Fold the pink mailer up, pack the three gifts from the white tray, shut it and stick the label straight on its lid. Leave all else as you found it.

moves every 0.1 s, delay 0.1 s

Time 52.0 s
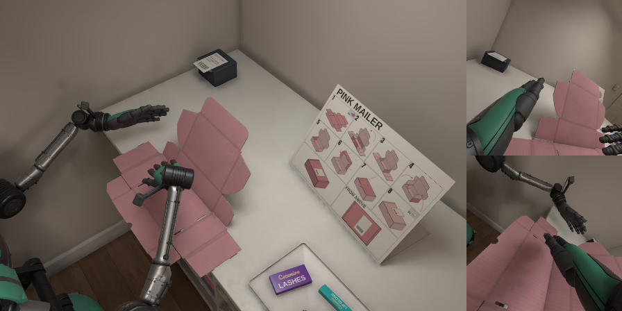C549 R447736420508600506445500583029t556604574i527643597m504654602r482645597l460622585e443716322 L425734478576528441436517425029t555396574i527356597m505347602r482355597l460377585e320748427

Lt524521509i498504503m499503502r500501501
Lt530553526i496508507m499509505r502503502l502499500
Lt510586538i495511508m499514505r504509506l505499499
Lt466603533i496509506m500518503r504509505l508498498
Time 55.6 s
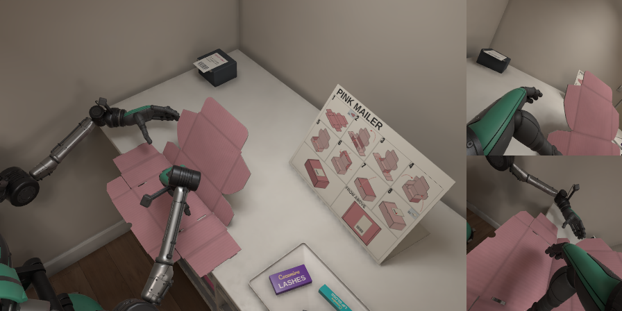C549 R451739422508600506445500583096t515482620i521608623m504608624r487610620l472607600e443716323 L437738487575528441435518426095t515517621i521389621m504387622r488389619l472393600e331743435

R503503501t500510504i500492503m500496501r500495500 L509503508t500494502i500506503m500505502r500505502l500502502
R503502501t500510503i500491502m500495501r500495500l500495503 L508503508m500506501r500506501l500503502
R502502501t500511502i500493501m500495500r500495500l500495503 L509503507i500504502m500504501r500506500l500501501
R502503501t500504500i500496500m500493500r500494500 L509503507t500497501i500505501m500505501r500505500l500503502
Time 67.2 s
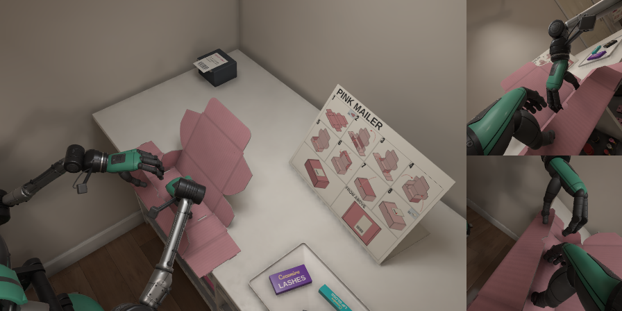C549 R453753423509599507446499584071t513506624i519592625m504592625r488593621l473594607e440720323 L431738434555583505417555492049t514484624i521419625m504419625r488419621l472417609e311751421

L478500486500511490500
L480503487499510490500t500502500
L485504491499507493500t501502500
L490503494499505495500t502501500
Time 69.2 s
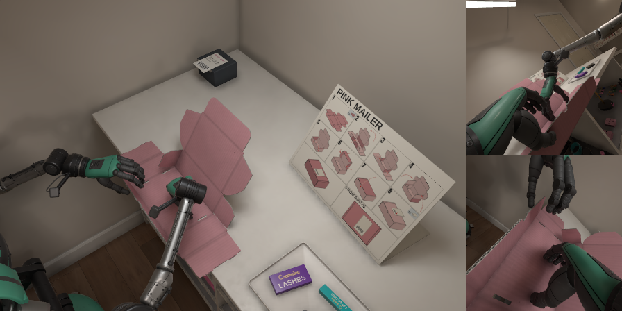C549 R454752423508599506446499584073t514504624i521592625m504592625r488593621l473594607e440720323 L420735426563577494423563507050t515486624i521420625m504420625r488420621l472418610e294747427

R500457499501501500500t501500500i500499500m500499500r500498500l500499501 L504482501503505516500t500501500i501500500e539491526
R500461494502501502500 L506489506504509514500i500499500
R502468487504502504500t500503500i500497500m500497500r500497500l500498501 L509493509504512513500
R504480477507503506500t500504500i500497500m500499500r500497500l500499501 L510497510504514512500
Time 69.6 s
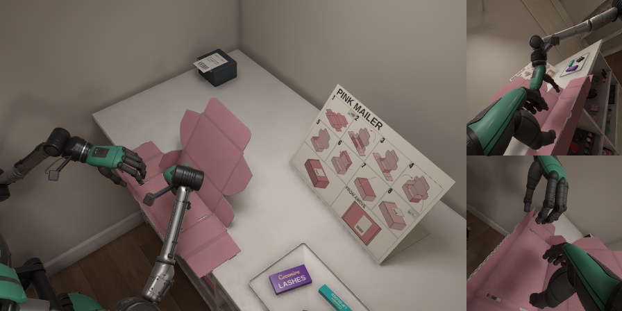C549 R454736422508599508448498585073t515503624i521591625m504591625r488592621l473592608e443715323 L421728427545589494412545515047t515484624i521421625m504421625r488420621l472419610e310744437

R505490470510504508500t500511500i500494500m500497500r500495500l500497501 L510497511503515512500
R506497464511504510500t500503500i500496500m500496500 L509497511503515512500
R506499463512504510500t500506500i500495500m500497500r500495500l500495501 L510497511504515511500i500501500
R506500463512504510500t499500500r500498500l500498500e488510453 L511499510504515511500
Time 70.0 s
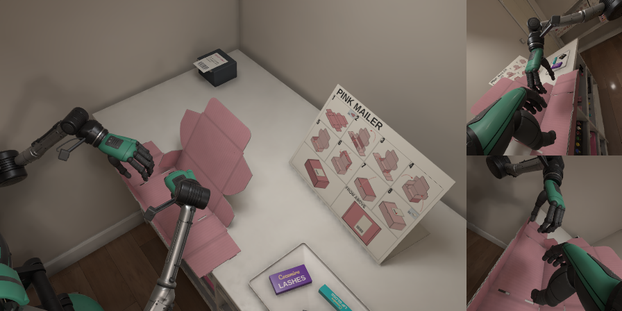C549 R456730411498598520453482586062t515510624i521586625m504588625r488587621l473589609e442718310 L425727431527596492411528536049t515485624i521421625m504421625r488420621l472419610e322735447

R506501463512504510500t500502500i500496500m500495500r500495500l500496500 L512500509504515510500
R504501465512505510500t500501500 L514502508505515508500
R502503467512506509500t500502500i500497500m500495500l500497500 L516507506507515506500t500501500i500499500m500499500r500499500l500499500
R497505472512507507500t500504500i500497500m499500500 L520512504508516503500
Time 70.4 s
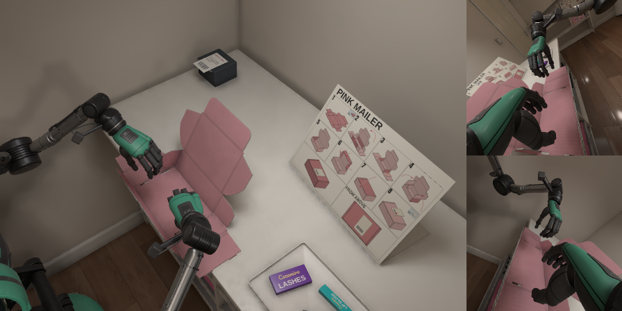C549 R458730395486591540465458583055t515512624i521582625m504583625r488582621l473584609e434723287 L430728435510599495420511558048t515485624i521422625m504421625r488420621l472419610e337725452

R493507476512508505500t501512499i500493500m500498500 L522517503508516501500
R489508479512509504500t500502500i500499500m500499500 L520524504507513500500
R488509481512510503500t500498500i500501500m500498500r500499500 L517530504506510499500
R487509482512510503500 L512535504504506499500
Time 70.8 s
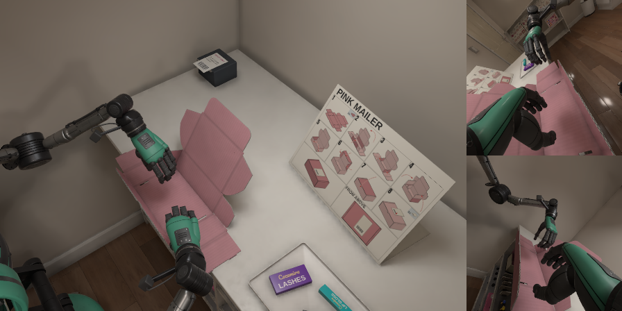C549 R455732386486581557478441578046t515518624i521577625m504581625r488581621l473583609e421728273 L438736436507600504433502575050t515486624i521421625m504420625r488420621l472418610e345722450

R487510483512510503500e457514479 L507538503
R487511487511511503500e456516485 L502535501
R487513493510511502500e456518492 L500529500
R488516503509512501500e460519501 L500522500
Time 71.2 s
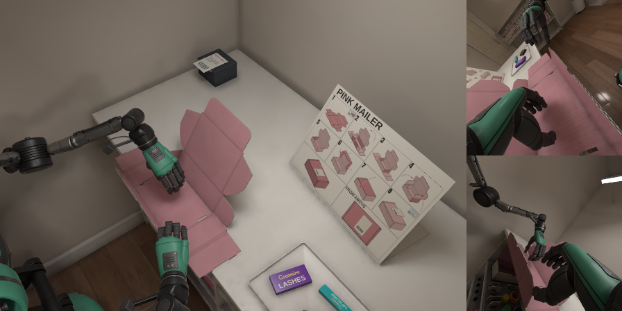C549 R451735380493571570491430571051t515514624i521579625m504581625r488581621l473583609e407732267 L441749437508599506436500577050t515486624i521421625m504420625r488420621l472418610e344725448

R490516511508512501500e467517507 L500517500
R493514513506509501500e477513508 L499515501
R497511512503506500500 L499517501
R500507508501503500500
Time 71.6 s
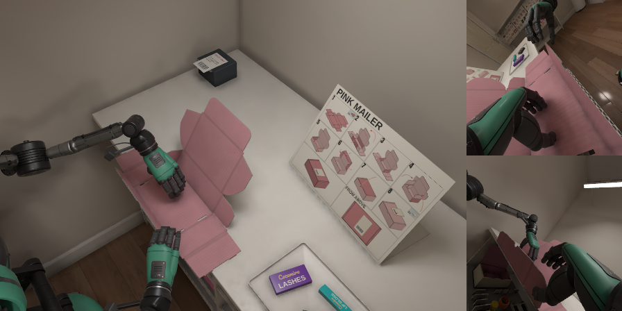C549 R447741384504562578503422562051t515514624i521579625m504580625r488581621l473583609e392740269 L441753437509599507436501577050t514487624i520421625m504420625r488420621l472418610e344726447

L500518501i501499501
Li501498501
Lt501498501
L499518502t501497501
Li502497501
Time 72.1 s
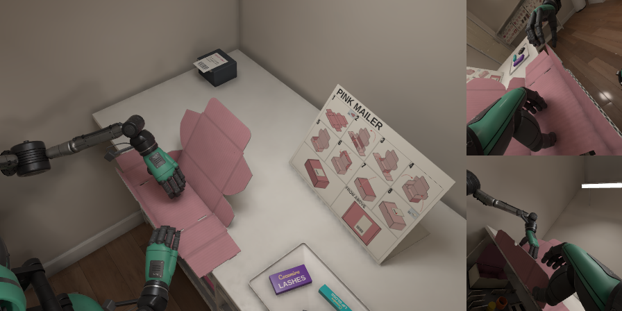C549 R446742385506562579504421562051t515514624i521579625m504580625r488581621l473583609e392740269 L441753437509599507436501577051t515487624i520422625m504420625r488420621l472418610e344726447

Li502496501
R504501503 Lt501497501
hold
hold
Lt501497500
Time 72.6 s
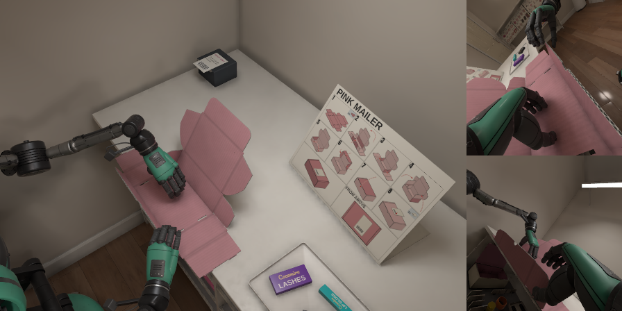C549 R447742385506562578504421562051t515514624i521579625m504580625r488581621l473583609e392740270 L441753437509599507436500577050t515486625i521421625m504420625r488420621l472418610e344726447

Li501496501
R503501503
R508500506500498500500
R513498510500495501500 Li501495500
R520496517500491501500
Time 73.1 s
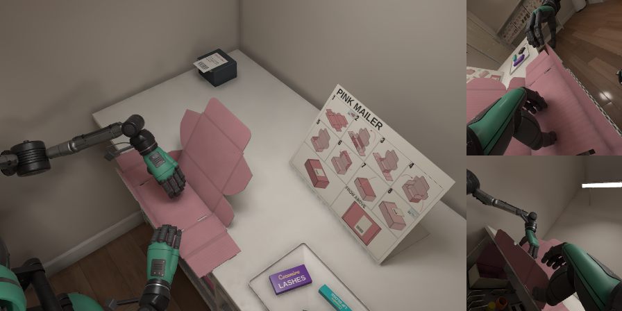C549 R448742386505562579503421562051t515514624i521579625m504580625r488581621l473583609e394741271 L441753437510599507436501577050t515486625i521421626m504420625r488420621l472418610e344726447

R523495523500488501500
R521493527500484500500
R514493528500482500500
R505494529500481500500t499501500
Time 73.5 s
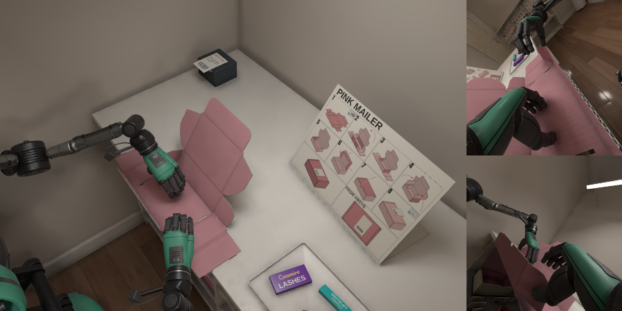C549 R454740394491561579494421561052t516513624i521579625m504580625r488581621l473583609e408742281 L441753437509599507436500577050t515486624i521421625m504420625r488420621l472418610e344726447

R496495529499481501500
R487496526499481501500
R480499522500482500500t499503500
R476502516500482500500 Li501495501
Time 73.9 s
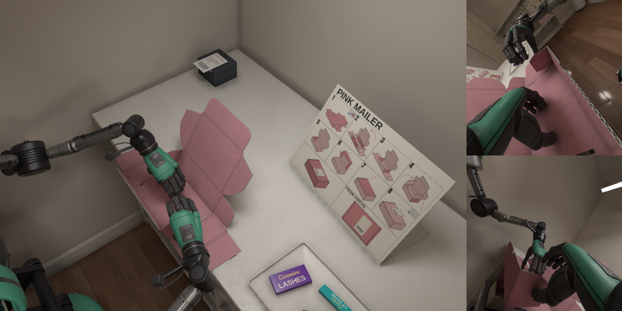C549 R452737405470562573477421557053t515512624i521579625m504580625r488581621l473583609e421740296 L441753437509599507436500577050t515486624i521421625m504420625r488420621l472418610e344726447

R474505511500483500500
R476507506500485501500t500503500
R479509503500487501500t501502500
R485509501499491501500
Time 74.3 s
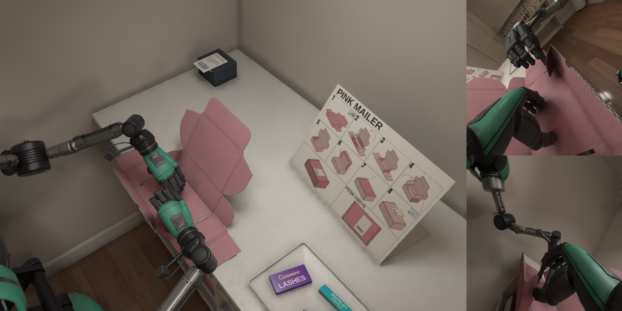C549 R439738409452561563463421549051t513514624i521579625m504580625r488581621l473583609e423740305 L441753437509599507436501577050t515486624i521421625m504420625r488420621l472418610e344726447

R491507500499494500500t502501500
R496504500 Lt500497500
Rt502500500
Rt503499500
